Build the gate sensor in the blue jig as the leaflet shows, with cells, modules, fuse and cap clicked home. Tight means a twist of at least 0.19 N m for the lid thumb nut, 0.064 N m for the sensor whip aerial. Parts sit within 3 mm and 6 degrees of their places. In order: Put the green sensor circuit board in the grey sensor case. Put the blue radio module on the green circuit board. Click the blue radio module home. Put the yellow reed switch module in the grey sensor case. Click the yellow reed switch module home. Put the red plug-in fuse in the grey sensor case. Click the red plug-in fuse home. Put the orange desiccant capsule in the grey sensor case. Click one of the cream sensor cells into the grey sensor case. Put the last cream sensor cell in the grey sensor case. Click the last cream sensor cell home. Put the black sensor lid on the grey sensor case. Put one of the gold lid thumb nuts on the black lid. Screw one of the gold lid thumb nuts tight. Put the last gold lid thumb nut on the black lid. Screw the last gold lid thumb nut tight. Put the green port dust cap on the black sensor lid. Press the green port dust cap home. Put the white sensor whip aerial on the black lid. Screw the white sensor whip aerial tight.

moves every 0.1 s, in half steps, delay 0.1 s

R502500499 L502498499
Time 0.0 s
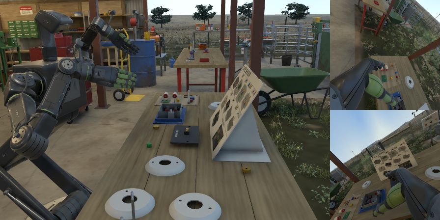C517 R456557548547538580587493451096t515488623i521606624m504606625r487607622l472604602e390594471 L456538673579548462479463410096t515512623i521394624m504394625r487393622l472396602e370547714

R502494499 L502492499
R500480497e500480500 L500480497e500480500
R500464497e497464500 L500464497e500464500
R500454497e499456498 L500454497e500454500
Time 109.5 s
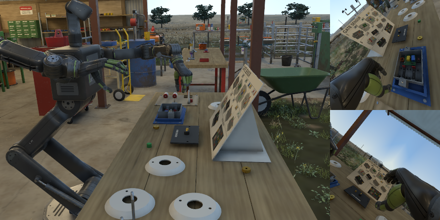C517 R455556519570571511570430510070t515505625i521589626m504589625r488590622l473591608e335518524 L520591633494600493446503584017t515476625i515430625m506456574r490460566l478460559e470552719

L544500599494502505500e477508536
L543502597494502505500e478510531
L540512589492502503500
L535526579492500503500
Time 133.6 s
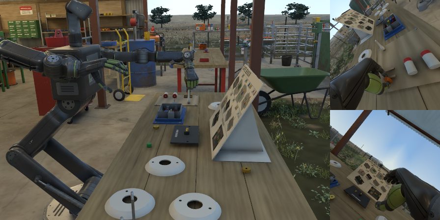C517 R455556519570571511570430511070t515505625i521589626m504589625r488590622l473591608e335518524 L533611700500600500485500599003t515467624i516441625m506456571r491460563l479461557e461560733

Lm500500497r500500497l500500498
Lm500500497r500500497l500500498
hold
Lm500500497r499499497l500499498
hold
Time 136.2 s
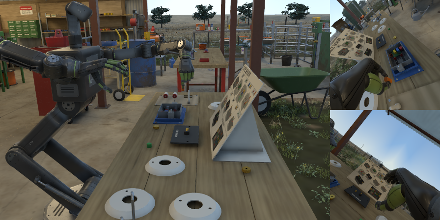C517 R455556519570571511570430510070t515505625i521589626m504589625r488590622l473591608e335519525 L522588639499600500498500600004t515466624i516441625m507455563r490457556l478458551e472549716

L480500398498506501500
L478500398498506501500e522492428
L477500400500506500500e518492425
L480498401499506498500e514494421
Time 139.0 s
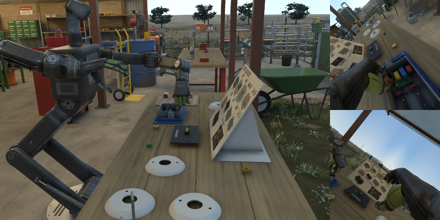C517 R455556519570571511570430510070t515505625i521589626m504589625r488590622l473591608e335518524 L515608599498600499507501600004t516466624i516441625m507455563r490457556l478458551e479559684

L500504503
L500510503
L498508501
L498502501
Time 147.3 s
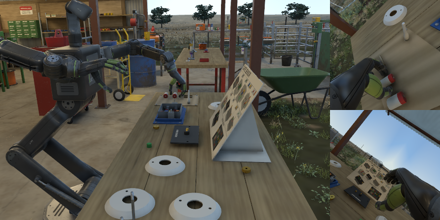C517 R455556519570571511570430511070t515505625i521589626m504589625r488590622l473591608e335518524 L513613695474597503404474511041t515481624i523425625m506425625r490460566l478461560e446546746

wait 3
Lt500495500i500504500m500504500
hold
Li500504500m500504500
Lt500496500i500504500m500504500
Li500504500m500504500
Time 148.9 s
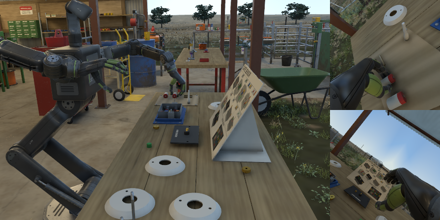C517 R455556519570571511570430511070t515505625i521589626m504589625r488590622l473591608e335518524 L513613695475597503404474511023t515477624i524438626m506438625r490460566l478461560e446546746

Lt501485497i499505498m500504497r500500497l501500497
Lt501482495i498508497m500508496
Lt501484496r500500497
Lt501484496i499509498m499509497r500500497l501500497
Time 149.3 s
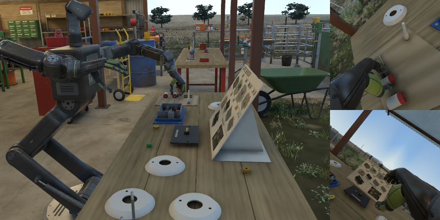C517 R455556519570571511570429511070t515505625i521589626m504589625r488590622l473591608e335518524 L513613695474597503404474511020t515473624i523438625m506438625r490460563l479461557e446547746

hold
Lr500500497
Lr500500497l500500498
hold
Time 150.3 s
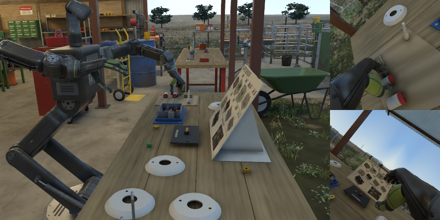C517 R455556519570571511570430511070t515505625i521589626m504589625r488590622l473591608e335518524 L513613695474597503404474511020t515474624i524439626m506439625r490459557l479460552e446546746

L499430496
L498414484r500498499l500499499e503466493
L494430450
L489460417
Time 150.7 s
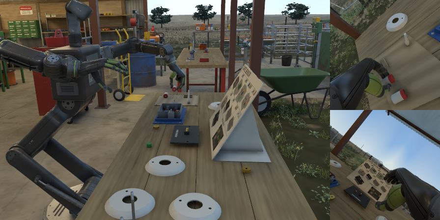C517 R455556519570571511570430511070t515505625i521589626m504589625r488590622l473591608e335518524 L513600694475597502404475511020t515474624i523439625m506439625r490458557l478459551e446542746

L487486396501500502500
L486496392
L483500391e553478440
L484502393e552480432
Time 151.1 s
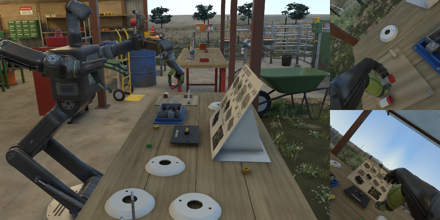C517 R455556519570571511570430510070t515505625i521589626m504589625r488590622l473591608e335518524 L510595673474597503404474510020t515474624i523439625m506439625r490457556l478458551e456538737

L484500393e550482426
L483500391497498500500e546486424
L484500393e543488417
L485500395498500501500e540490412
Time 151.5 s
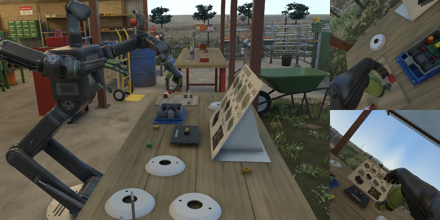C517 R455556519570571511570430510070t515505625i521589626m504589625r488590622l473591608e335518524 L507595649474597502404474510020t515474624i523439625m506439625r490457556l478458551e467534721

L484498393e535492405
L484502396e529498407
L487518413e521506420
L489532437497500500500
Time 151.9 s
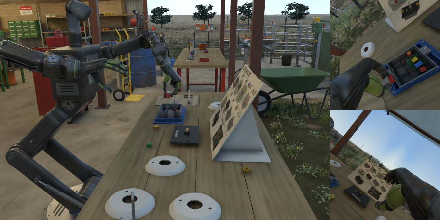C517 R455556519570571511570430510070t515505625i521589626m504589625r488590622l473591608e335518524 L504595626474596502404474510020t515474624i523439625m506439625r490457556l478458551e475532701

L495544469
L500546493
L500530503
hold
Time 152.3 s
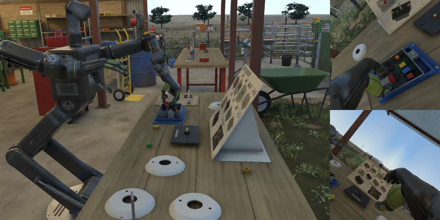C517 R455556519570571511570430510070t515505625i521589626m504589625r488590622l473591608e335518524 L503604617474597502404474510020t515474624i523439625m506439625r490457556l478458551e477537693

hold
hold
hold
hold
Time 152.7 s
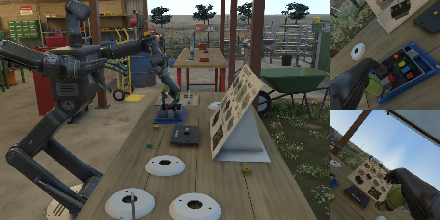C517 R455556519570571511570430510070t515505625i521589626m504589625r488590622l473591608e335518524 L503605617474597501404474510020t515474624i523439625m506439625r490457556l478458551e477537693

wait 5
L500506503498500501500
L498512504496500501500
L498516504
L500516503
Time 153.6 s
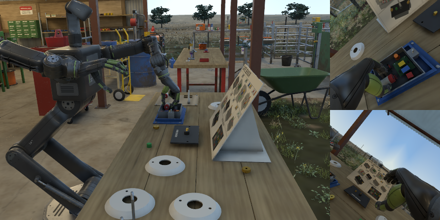C517 R455556519570571511570430510070t515505625i521589626m504589625r488590622l473591608e335518524 L503608617474597500404474511020t515474624i523439625m506439625r490457556l478458551e478539694

L501510502
hold
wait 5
L500508503t502482495i499508497m500507497
L500512503
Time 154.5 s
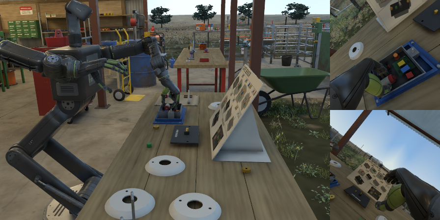C517 R455556519570571511570429510070t515505625i521589626m504589625r488590622l473591608e335518524 L503609617474597500404474511020t515474624i523439625m506439625r490457556l478458551e478540694

L500516503
L500518503
L500518503
L500516503
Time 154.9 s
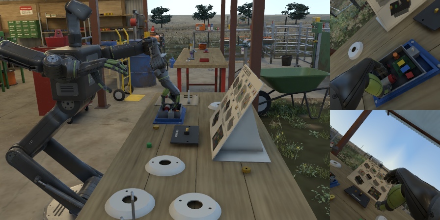C517 R455556519570571511570429510070t515505625i521589626m504589625r488590622l473591608e335518524 L503610617474597499404474511020t515475624i523440625m507440625r490457556l478458551e478541694

hold
L500512503
Li499507498m499505498
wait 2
L500506503
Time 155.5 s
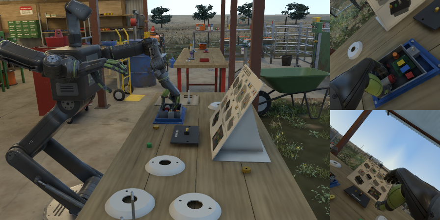C517 R455556519570571511570429510070t515505625i521589626m504589625r488590622l473591608e335518524 L503611617474597499404474511020t515475624i523440625m506440624r490457556l478458551e478541694

L500500503
L500500503
hold
hold
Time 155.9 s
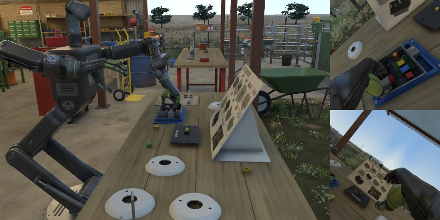C517 R455556519570571511570429510070t515505625i521589626m504589625r488590622l473591608e335519524 L503611617474597500404474511020t515474624i523439625m506439624r490457556l478458551e478541694

Lt501486497i499505498m500504499
Lt500495499i500502499m500502499
Lt500501500i500499500m500499500
Lt500502500i500499500m500498500
Li500499500m500499500
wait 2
L500458503t500505500i500492500m500492500r500500501l500500501e495472504
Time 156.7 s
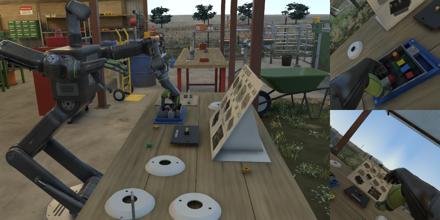C517 R455556519570571511570430510070t515505625i521589626m504589625r488590622l473591608e335518524 L503611617474597500404474511025t515477624i523437625m506437625r490457556l478458551e478541694

L500422510500500497500t500508499i500489500m500489500r500502504l500502504e489452513
L498422538500500493500t500505500i500490500m500490500r500501503l500501503e482452540
L494448571499502488500t500501500r500502506l501502505
L495472592498502484500r500500504l501500503
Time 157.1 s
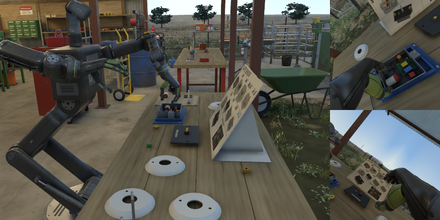C517 R455556519570571511570429510070t515505625i521589626m504589625r488590622l473591608e335519524 L503598623477597500403478511041t515483624i523427625m506427625r490458559l478460554e474532702

L495490602497500482500t500498500r500500504l500500503
L495498605500500483500r500500502l500500502
L493498604500502483500r500500502e447506598
L494498601500502483500l501500501e439510596
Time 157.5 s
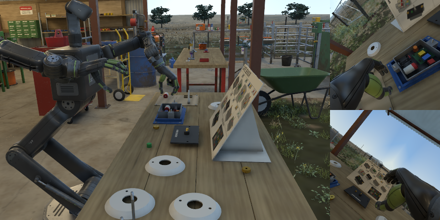C517 R455556519570571511570429511070t515505625i521589626m504589625r488590622l473591608e335518524 L501596644490600499401491512040t515481624i523426625m506426625r490459564l478460558e465533724

L496498604499500481500r500500502l501500501e429522596
L496500604499500481500r500501501e419528593
L495500605500502483500r500501501e409534589
L493498604500502483500l500501501e396540585
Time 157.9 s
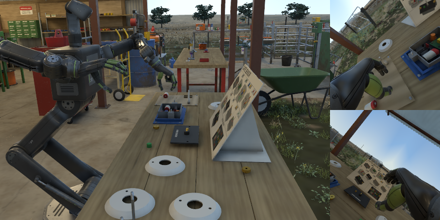C517 R455556519570571511570429510070t515505625i521589626m504589625r488590622l473591608e335518524 L500596664503600498401503512040t515481624i523426625m506426625r490459566l479460559e452537740

L495498605499500481500e386546575
L495498602499500481500
L496504600500500483500
L496526577499500486500
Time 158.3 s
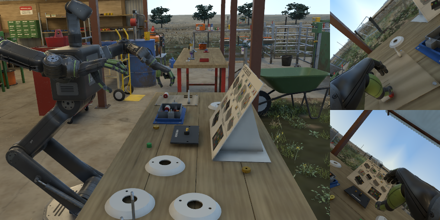C517 R455556519570571511570429511070t515505625i521589626m504589625r488590622l473591608e335518524 L499596688518598497403518513040t515481624i523426625m506426625r490460566l479461560e422550758

L501542549498500487500
L501532522
L502512506
L502502499500500500500
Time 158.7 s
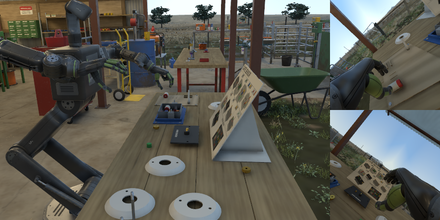C517 R455555520570571511570429511070t515505625i521589626m504589625r488590622l473591608e335518524 L498602698525597496404526513040t515481624i523426625m506426625r490460566l479461560e413553760

hold
hold
hold
hold
hold
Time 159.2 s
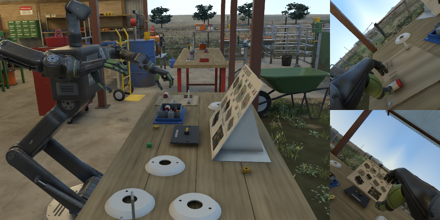C517 R455556519570571511570429511070t515505625i521589626m504589625r488590622l473591608e335518524 L498602698526597496404526513040t515481624i523426625m506426625r490460566l479461560e413553760

hold
L503500498
L505500496
hold
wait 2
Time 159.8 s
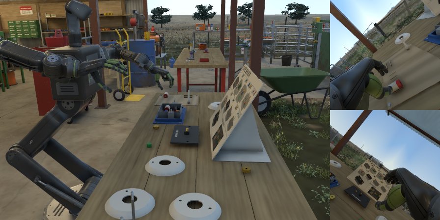C517 R455556519570571511570429511070t515505625i521589626m504589625r488590622l473591608e335518524 L498602697526597496404526513040t515481624i523426625m506426625r490460566l479461560e414553760

L499524496500498500500
L497548492500496500500
L498550494500496500500
L500538497
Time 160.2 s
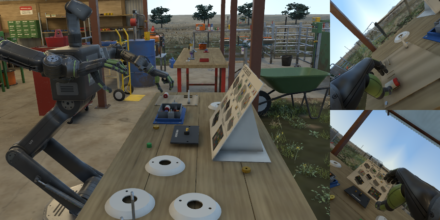C517 R455556519570571511570429511070t515505625i521589626m504589625r488590622l473591608e335518524 L498607697526597497404526512040t515481624i523426625m506426625r490460566l479461560e416553760

L502520499
hold
hold
hold
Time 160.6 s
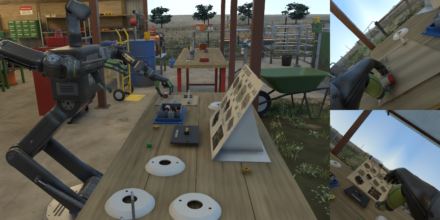C517 R455556519570571511570429511070t515505625i521589626m504589625r488590622l473591608e335518524 L498613696526597497404526511040t515481624i523426625m506426625r490460566l479461560e417553759

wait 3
Lt500495500i500504500m500504500
hold
Li500504500
Lt500496500i500504500m500504500
Li500504500m500504500
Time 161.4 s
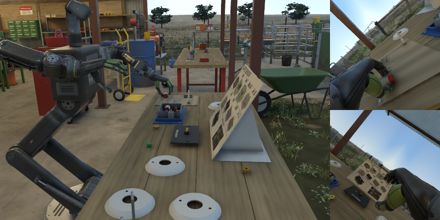C517 R455556519570571511570429511070t515505625i521589626m504589625r488590622l473591608e335518524 L498613696526597497404526511032t515476624i523430625m506430625r490460566l479461560e417553759

Lt500497500i500504500
Lt500501500i500504500m500504500
Li500504500m500504500
Li500504500
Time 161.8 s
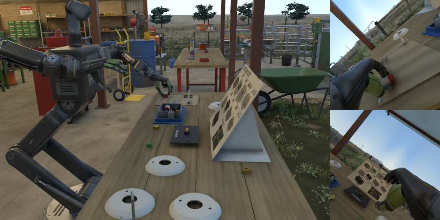C517 R455556519570571511570429511070t515505625i521589626m504589625r488590622l473591608e335518524 L498613696526597497404526511025t515475624i523435625m506435625r490460566l479461560e417553759

Li500504500m500504500
Li500504500m500504500
Li500499500
Lt500496500i500501500m500500499
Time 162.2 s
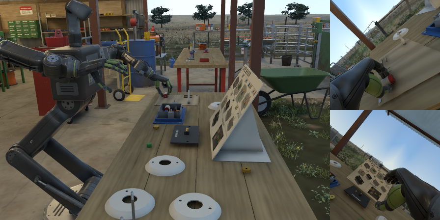C517 R455556519570571511570429511070t515505625i521589626m504589625r488590622l473591608e335518524 L498613696526597497404526511023t515476624i524438626m506438625r490460566l479461560e417553759

Lt501489498i499504498m500503498r500500498l500499498
Lt501484496i499508497m500506497r500500497l501500497
Lt501483495i499509497m500507497l501499497
Lm500508498r500500497l501499497
Li499509498r500500497
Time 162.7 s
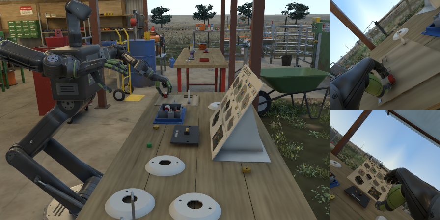C517 R455556519570571511570429511070t515505625i521589626m504589625r488590622l473591608e335518524 L498613696526597497404526511019t515473624i524439625m506439624r490460563l479461557e417553759

Lm499508497l500500498
Lr500500497l500500498
hold
Lt502484496r500499497l500499498
hold
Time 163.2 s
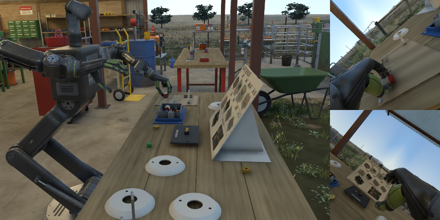C517 R455556519570571511570429511070t515505625i521589626m504589625r488590622l473591608e335518524 L498612696526597497404526511019t515473624i524439625m506439625r490460559l479460553e417553759

hold
L500486500r499499498l500499498
L500468500
L503438498
L504418492r500498499
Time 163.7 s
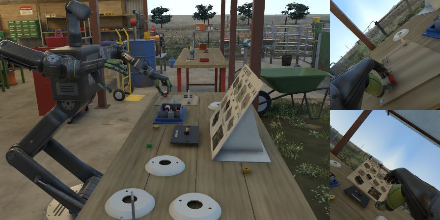C517 R455556519570571511570429511070t515505625i521589626m504589625r488590622l473591608e335518524 L498609696526597497404526511019t515473624i524439625m506440625r490458556l478458551e416553760

L507428463
L513454429e578464478
L519478407e611456459
L519492400e616456448
